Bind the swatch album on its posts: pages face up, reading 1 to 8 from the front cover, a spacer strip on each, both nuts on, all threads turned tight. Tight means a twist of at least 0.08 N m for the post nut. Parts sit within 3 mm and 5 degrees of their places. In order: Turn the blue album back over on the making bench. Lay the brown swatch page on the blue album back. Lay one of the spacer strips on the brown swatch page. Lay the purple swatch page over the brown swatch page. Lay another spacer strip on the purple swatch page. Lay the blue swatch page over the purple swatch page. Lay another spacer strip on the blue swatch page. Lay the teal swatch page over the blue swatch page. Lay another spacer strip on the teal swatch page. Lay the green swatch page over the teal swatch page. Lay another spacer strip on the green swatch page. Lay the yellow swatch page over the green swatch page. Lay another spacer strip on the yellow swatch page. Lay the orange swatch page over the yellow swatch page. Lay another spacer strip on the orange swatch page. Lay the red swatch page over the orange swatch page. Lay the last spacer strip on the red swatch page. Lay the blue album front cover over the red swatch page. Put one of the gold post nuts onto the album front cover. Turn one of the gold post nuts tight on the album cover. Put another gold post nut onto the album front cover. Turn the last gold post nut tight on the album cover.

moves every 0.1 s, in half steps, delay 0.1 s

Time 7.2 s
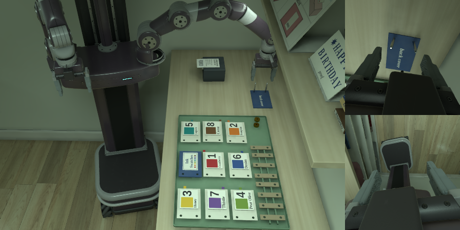C543 R405706502499600500402499482094e380616557 L602760584499600500600501495081e543666582

hold
hold
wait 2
L498496501
L498494501
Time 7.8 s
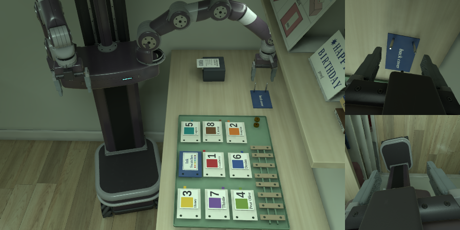C543 R405706502499600500402499482094e381616557 L602760584500600500600500495081e543665582

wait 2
L497498499
hold
L498504501
L499518503
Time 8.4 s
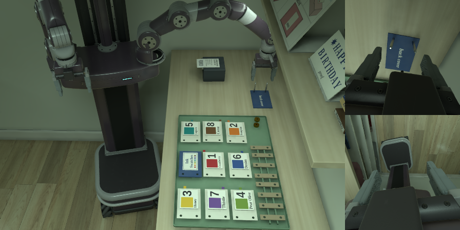C543 R405706502499600500402499482094e381616557 L602760584500600500600500495081e543666582

L499530503
L499538503
L499540503
L499538503
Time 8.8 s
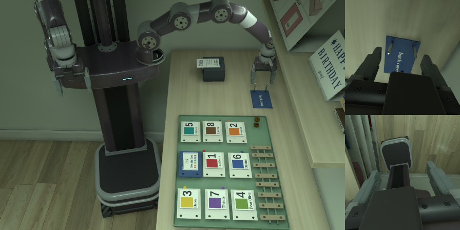C543 R405706502499600500402499482094e381616557 L602767585500600500600500495081e545671582

L498532501
L497526499
L499518498
L498512501
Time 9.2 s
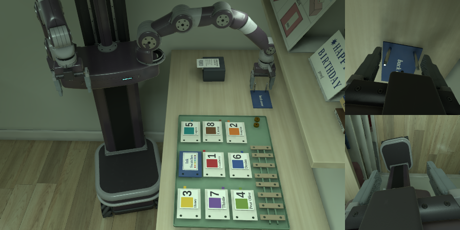C543 R405706502499600500402499482094e381616557 L602774585500600500600500495081e546675582

L498504501
hold
L497498499
hold
hold
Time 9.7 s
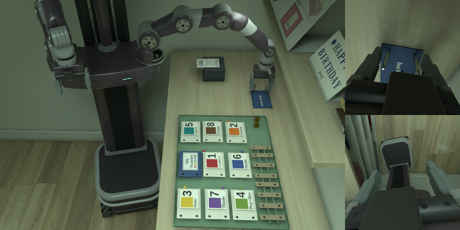C543 R405706502499600500402499482094e381616557 L602776585500600500600500495081e546677582

L498498501500500500470
hold
hold
hold
L497490499
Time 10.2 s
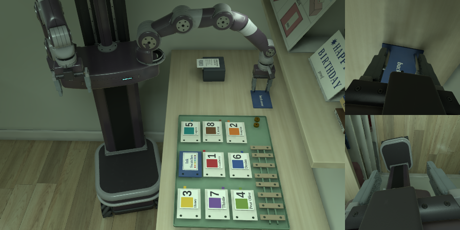C543 R405706502499600500402499482094e381616557 L602776585500600500600500495062e547677582

L497478499500502500500
L494462497500512500500
L488450491500530500500
L480456481500552500500
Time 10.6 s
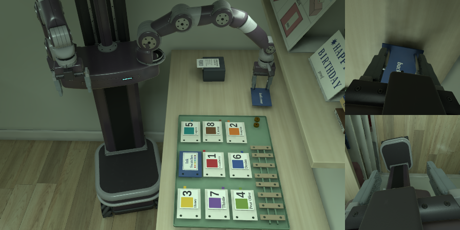C543 R405706502499600500402499482094e381616557 L601769584500600500599500483062e545670582

L473476474498572501500
L471492470498586501500
L468498468498590501500
L468496468500594500500
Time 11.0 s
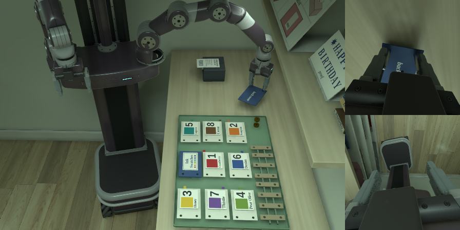C543 R405706502499600500402499482094e381616557 L595766577500600500570500429062e542664578

L466496469500592500500
L465496467498594501500
L466498469498594501500
L468498468498594501500
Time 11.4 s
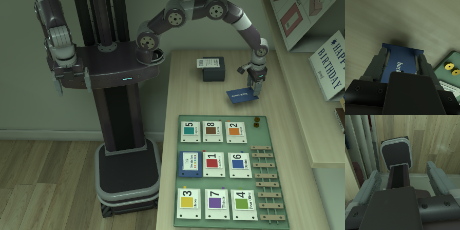C543 R405706502499600500402499482094e381616557 L589766571500600500515500401062e539661575

L468498468500594500500
L468496468500594500500
L468496468498592501500
L468496468498592501500
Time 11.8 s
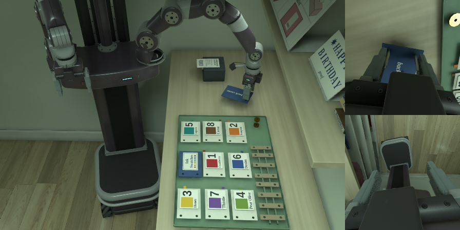C543 R405706502499600500402499482094e381616557 L582766563501600500446501416062e536657570

L466498469500592500500
L467500470500592500500
L470500471500586500500
L474514475500574500500
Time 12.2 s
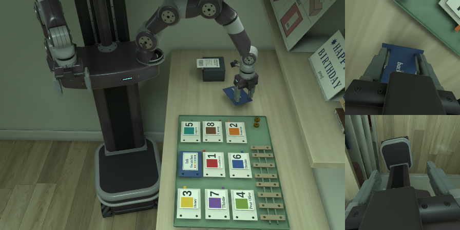C543 R405706502499600500402499482094e381616557 L575766555501600500402501478062e532654565

L481538483498552501500
L490546490498528501500
L495538496500512500500
L496522500
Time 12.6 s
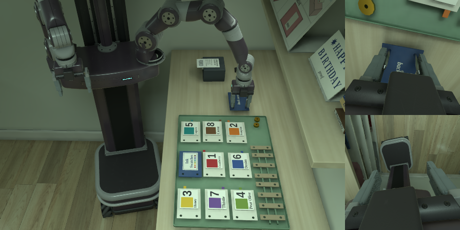C543 R405706502499600500402499482094e381616557 L573775553500600500400500504062e534659563

hold
hold
hold
hold
L498502501501500502519
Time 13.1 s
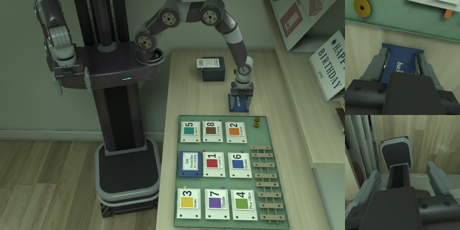C543 R405706502499600500402499482094e381616557 L573776553501600500400501505062e535660562

hold
hold
hold
L497490502
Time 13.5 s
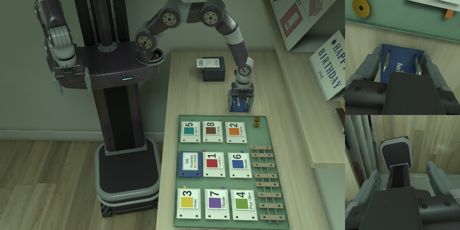C543 R405706502499600500402499482094e381616557 L573777553500600500400500505081e535661562

L497480502
L498460501
L498434501
L495430499500492500500
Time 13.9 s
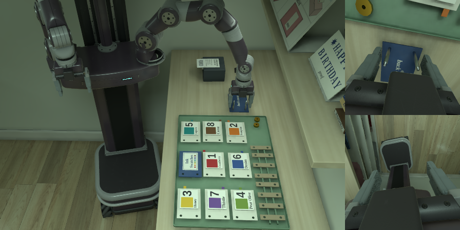C543 R405706502499600500402499482094e381616557 L573772553501600500400501505081e533658563

L489448493500478500500
L484468484500460500500
L474486475500438500500
L469498469501422502500
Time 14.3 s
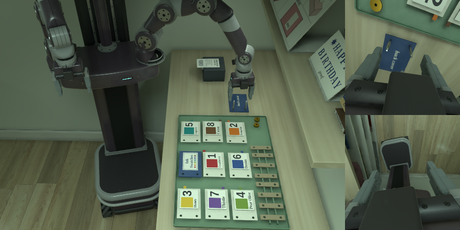C543 R405706502499600500402499482094e381616557 L570760550501600500402501482081e527649562

L464498465501414502500
L464498465500412500500
L462498466500410500500
L461498464500410500500
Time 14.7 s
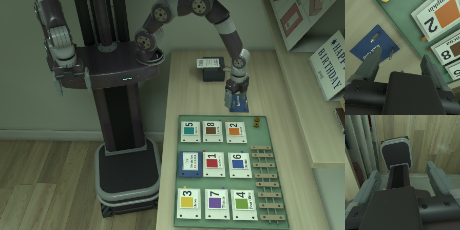C543 R405706502499600500402499482094e381616557 L563761542500600501433501426081e523647557

L463498464500410500500
L463498464500408500500
L464498465500408500500
L464500465498408501500
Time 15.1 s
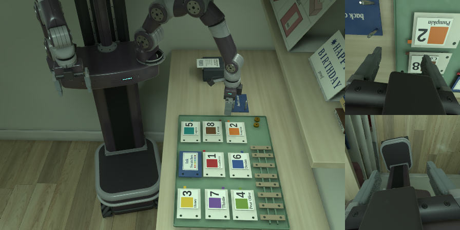C543 R405706502499600500402499482094e381616557 L555761534500600501496501400081e519646552

L464502465498410501500
L463506464500410500500
L463512464499408498500
L464516465499410498500
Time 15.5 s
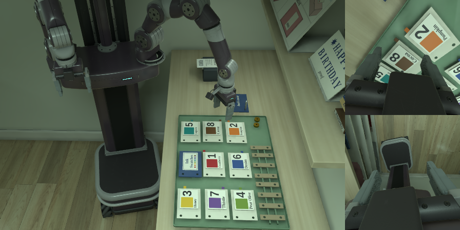C543 R405706502499600500402499482094e381616557 L547762525500600500561500421081e516647547

L462516466500408500500
L466516469500416500500
L470516471500426500500
L479512480499448498500
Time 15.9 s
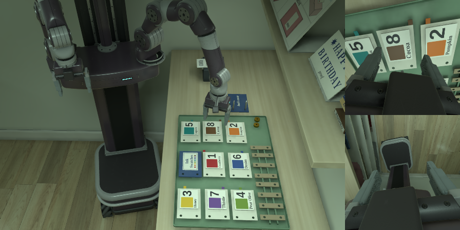C543 R405706502499600500402499482094e381616557 L541766519500600500595500468081e513649542

L487508489499470498500
L494504497500486500500
hold
hold
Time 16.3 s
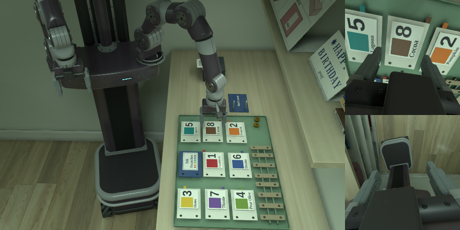C543 R405706502499600500402499482094e381616557 L538768515500600500600500495081e512650539

hold
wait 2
Re498500501 L498498504e505494497
hold
hold
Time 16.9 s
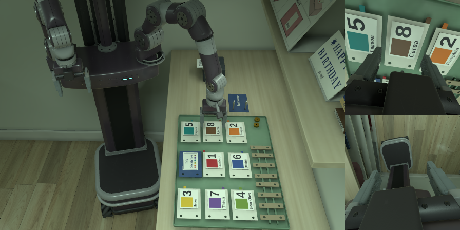C543 R405706502499600500402499482094e381617557 L538768516500600500600500495081e513650538

L498496501
hold
L498498501500500500493
L499506498
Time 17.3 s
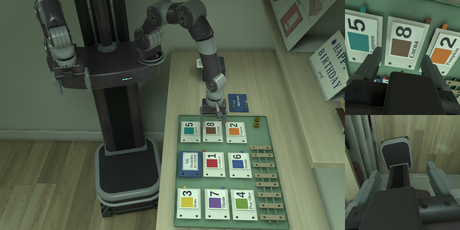C543 R405706502499600500402499482094e381617557 L538768516500600500600500495081e513650538

L501516495
L501522495
L501524497
L500522500
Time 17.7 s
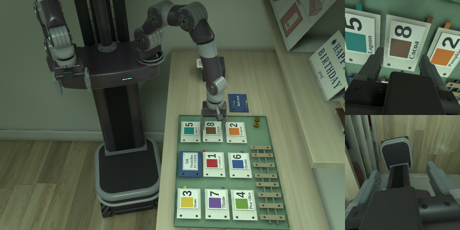C543 R405706502499600500402499482094e381617557 L538772514500600500600500495074e515654536

L498520501
L497514502
L497510502
hold
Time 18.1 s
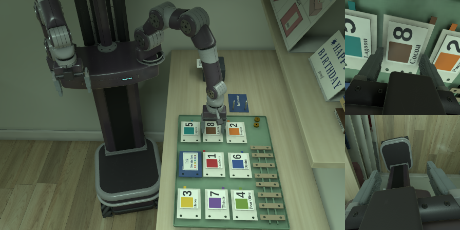C543 R405706502499600500402499482094e381617557 L538777514500600500600500495074e516657535

hold
hold
L498498501498500501489
hold
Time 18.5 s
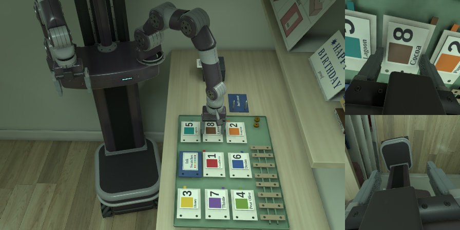C543 R405706502499600500402499482094e381617557 L538777514500600500600500495071e516657535

hold
hold
L499492503499500498497
L499480503
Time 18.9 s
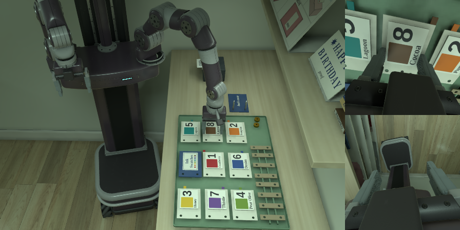C543 R405706502499600500402499482094e381617557 L538777514500600500600500495065e516657535

L503456510500500500500
L510428522
L522422547
L537440578
